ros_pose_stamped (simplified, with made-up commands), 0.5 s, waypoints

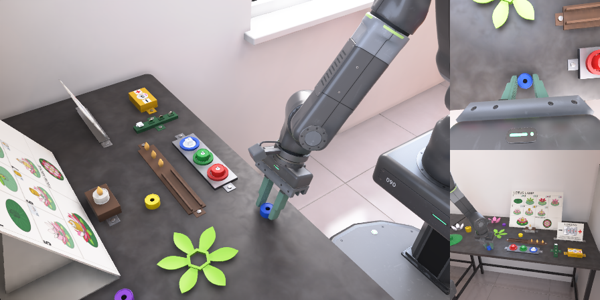R 470 -147 18, 33 1 -95, 4 -100 0, 32. Camera 847 291 668, -40 -64 -65, -85 53 0
pose: {position: {x: 0.4699, y: -0.1468, z: 0.0183}, orientation: {x: -0.986, y: -0.020, z: -0.165, w: 0.002}}
gripper: {position: 0.0323}

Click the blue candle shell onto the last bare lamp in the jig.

pose: {position: {x: 0.4725, y: -0.1612, z: 0.0393}, orientation: {x: -0.986, y: -0.018, z: -0.165, w: 0.002}}
gripper: {position: 0.0185}
